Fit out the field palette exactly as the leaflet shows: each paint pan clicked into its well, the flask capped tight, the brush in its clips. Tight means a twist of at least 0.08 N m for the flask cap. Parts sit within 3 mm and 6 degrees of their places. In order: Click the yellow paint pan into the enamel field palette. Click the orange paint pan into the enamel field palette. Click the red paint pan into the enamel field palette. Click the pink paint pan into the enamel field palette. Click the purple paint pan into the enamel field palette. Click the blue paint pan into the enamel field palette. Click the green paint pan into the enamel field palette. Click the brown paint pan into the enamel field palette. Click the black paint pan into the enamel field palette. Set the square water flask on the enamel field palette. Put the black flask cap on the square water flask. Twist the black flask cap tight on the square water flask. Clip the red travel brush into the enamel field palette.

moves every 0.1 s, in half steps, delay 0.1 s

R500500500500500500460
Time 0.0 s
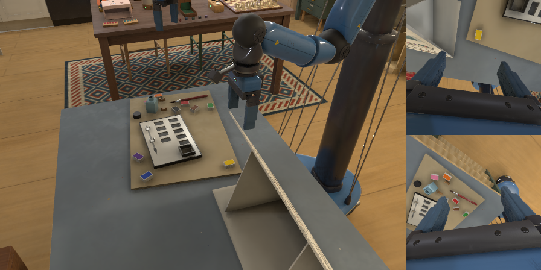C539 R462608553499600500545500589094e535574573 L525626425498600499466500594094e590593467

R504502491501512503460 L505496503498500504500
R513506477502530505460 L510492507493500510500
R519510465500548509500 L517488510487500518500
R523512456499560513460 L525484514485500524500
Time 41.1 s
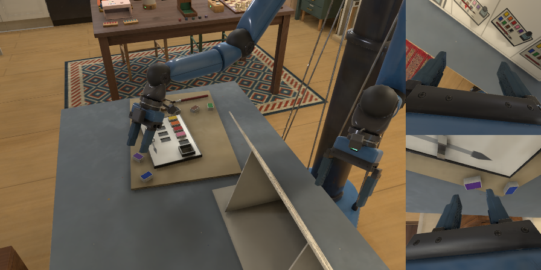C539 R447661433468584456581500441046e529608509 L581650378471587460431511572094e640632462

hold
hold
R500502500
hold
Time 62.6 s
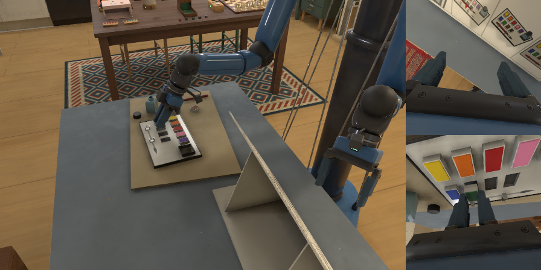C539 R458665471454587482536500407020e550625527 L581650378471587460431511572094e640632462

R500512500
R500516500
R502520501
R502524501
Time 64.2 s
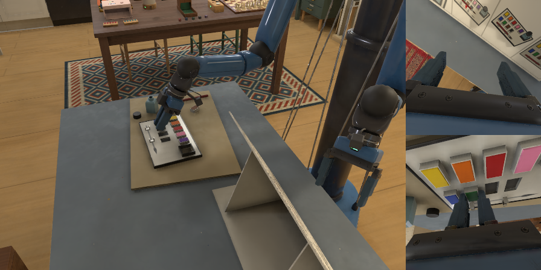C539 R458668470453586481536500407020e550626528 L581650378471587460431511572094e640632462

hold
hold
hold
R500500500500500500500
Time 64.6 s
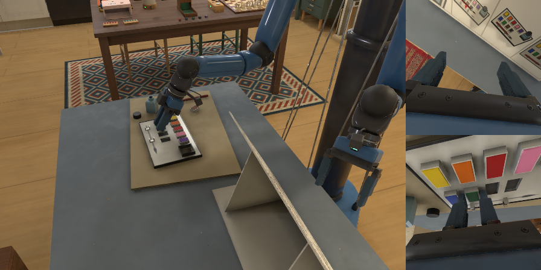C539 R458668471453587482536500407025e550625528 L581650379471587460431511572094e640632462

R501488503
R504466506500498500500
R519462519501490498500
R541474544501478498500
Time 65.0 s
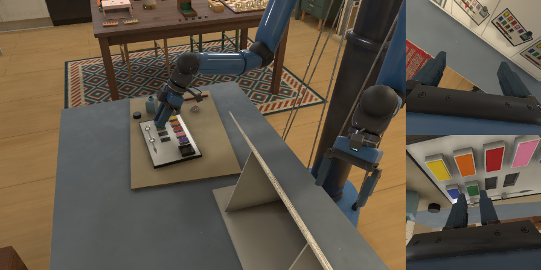C539 R459664471454587482537500407025e550626528 L581650378471587460431511572094e640632462

R556488563501470498500
R562494569501468498500
R563496567501468498500
R563498567500468500500
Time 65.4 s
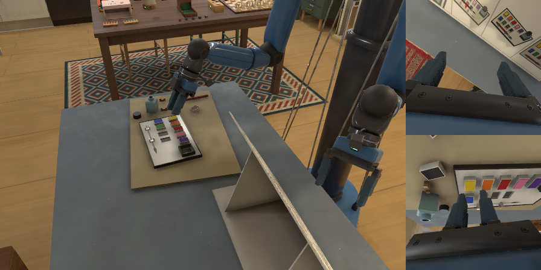C539 R472660485460587472558500418025e561630537 L581650379471587460431511572094e640632462

R562500565500466500500
R562500565500466500500
R551502554499474502500
R535508538497482501500
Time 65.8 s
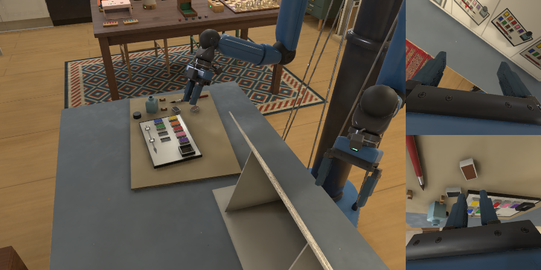C539 R484660497467587464574500433025e575632546 L581650378471587460431511572094e640632462

R520510520498490499500
R506506506500496500500
hold
R500502500
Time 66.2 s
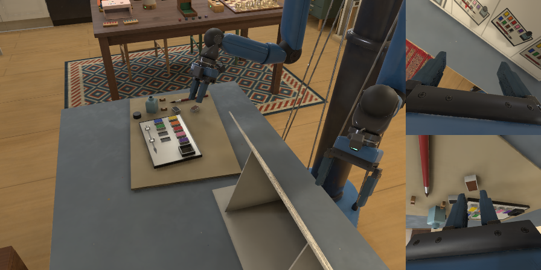C539 R489661503470586460580500440025e581632548 L581650378471587460431511572094e640632462

hold
R498510499500500500510
R494526494
R493532491
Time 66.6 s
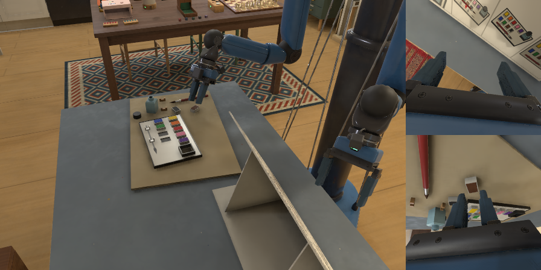C539 R489663502470586460580500440025e581632548 L581650379471587460431511572094e640632462

R494528492
R498518495
hold
hold
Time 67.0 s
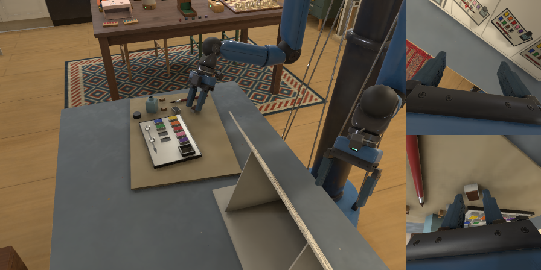C539 R487669501470586460580500440035e580632548 L581650378471587460431511572094e640632462

hold
R500500500
R500500500500500500465
hold
hold
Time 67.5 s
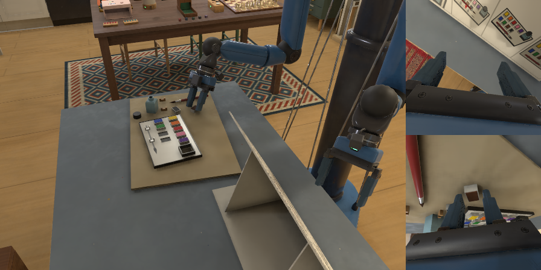C539 R488669501470586460580500440035e580632548 L581650378471587460431511572094e640632462

hold
hold
hold
R498486499
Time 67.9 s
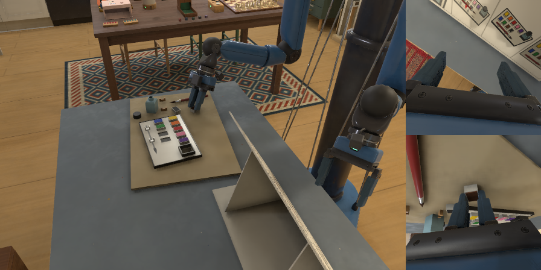C539 R488669501470586460580500440020e580632548 L581650378471587460431511572094e640632462

R497462497501502498500
R485452478503510499500
R466462447503522499500
R450476425501530498500
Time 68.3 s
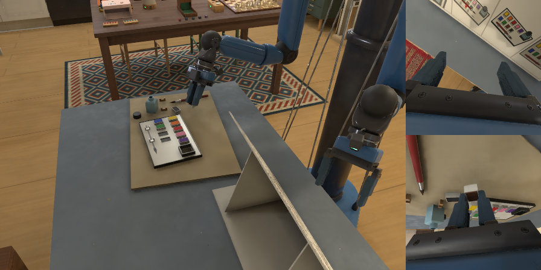C539 R485661497468587463576500436020e577632547 L581650379471587459431511572094e640632462

R445490417501534498500
R443498416500534500500
R443498416499534502500
R445500417499534504500
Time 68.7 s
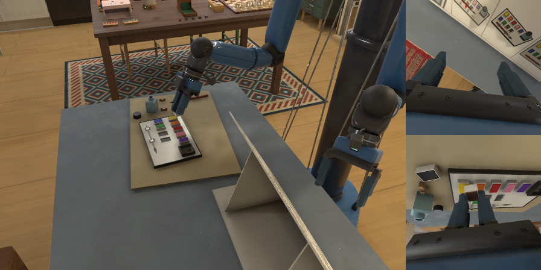C539 R472659479461588472557500418020e562630538 L581650378471587460431511572094e640632462

R446504419499534504500
R458516438497528503500
R478532467497514501500
R493532489
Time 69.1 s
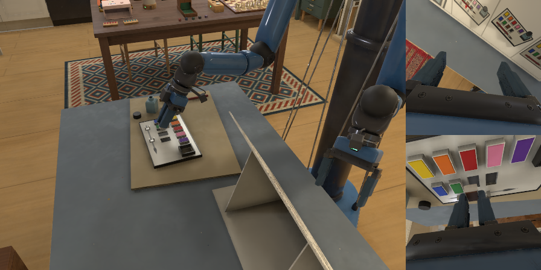C539 R462662463454587481537500407020e551625525 L581650378471587460431511572094e640632462

hold
R501502504500500500500
hold
hold
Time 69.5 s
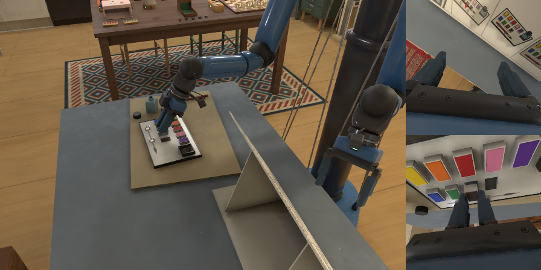C539 R462665463453587481537500407020e550625524 L581650379471587459431511572094e640632462

hold
R501504498500502500500
R499506497
R499508497
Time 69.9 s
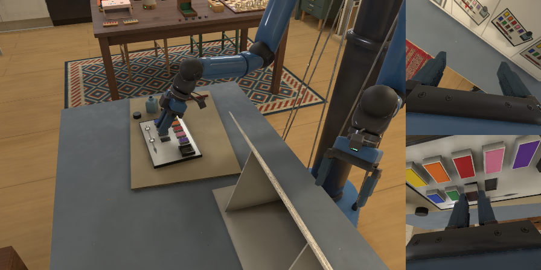C539 R462666463453587482536500407020e550625524 L581650378471587460431511572094e640632462

R500512500
R502518501
R500522500
R502528501
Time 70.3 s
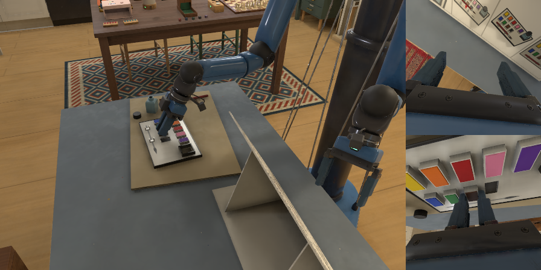C539 R461667462453586482536500407020e550624524 L581649379471587459431511572094e640632462

R502534501501500498500
R500534500
R500532500
R502518501
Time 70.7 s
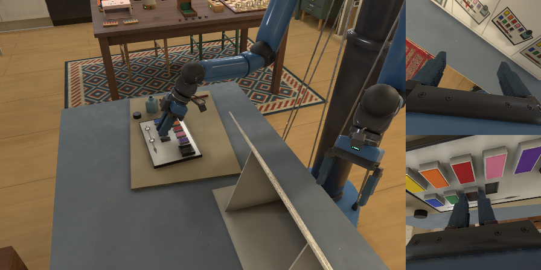C539 R461668463451585481536500407020e550624524 L582649379471587459431511572094e640631462

R502504501
R502502501
hold
hold
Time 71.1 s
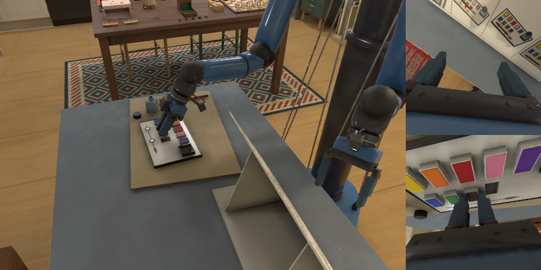C539 R461668463452586482536500407020e550625525 L581650378471587460431511572094e640632462

hold
R500500500501500498510
R502500501501500498505
hold
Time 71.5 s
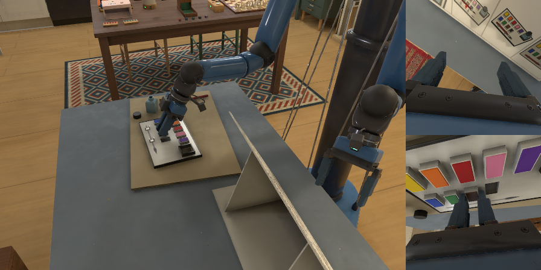C539 R461668463453586482536500407020e550625524 L581650378471587459431511572094e640632462

hold
R500496500
R499474504501502498500
R501452509501508498500
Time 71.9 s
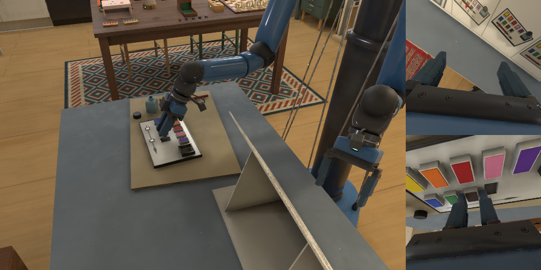C539 R462667463453587482536500407025e550625524 L581650378471587460431511572094e640632462

R508456531501530492500
R514472552500552487500
R514486562500562487500
R515496565501564490500
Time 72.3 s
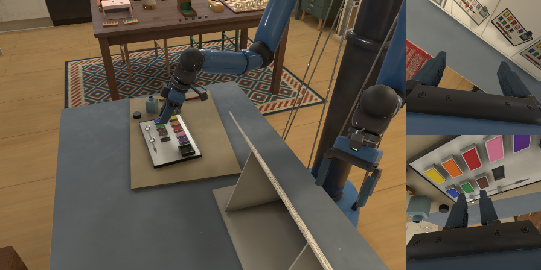C539 R464659471456590495509498400025e549624524 L581650378471587460431511572094e640632462

R517500566503566492500
R517502566504566495500
R516502567506564500500
R517500566507564505500
